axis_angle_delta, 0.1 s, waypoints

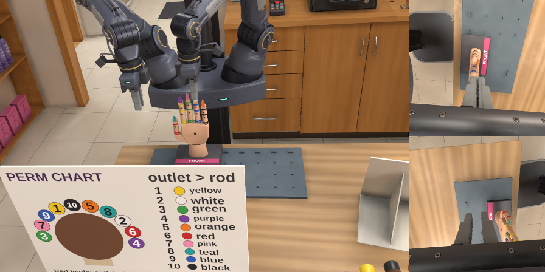R 487 -193 1093, 0 1 -100, -100 10 0, 14. L 418 -29 1072, 0 0 -100, 99 -11 0, 1. Camera 1580 64 1737, -81 -5 -58, 0 100 -9

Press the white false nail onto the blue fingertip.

right position: 0.1 -0.1 0.0
left position: 0.0 0.0 -1.2; rotation: 0.16 0.26 0.95 0.5; gripper: 0.0
